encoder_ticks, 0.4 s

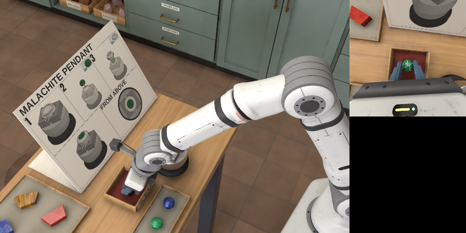R joints -31 25 109 -11 24 -160, 569 285 29, 37 14 -92, 35 -94 0, 30. Torso joints 424. Camera 105 712 1039, 38 -53 -76, -81 -59 0
1697,2329,3287,1927,2317,222,30,424

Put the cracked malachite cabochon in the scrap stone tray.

1697,2335,3291,1923,2307,227,20,424
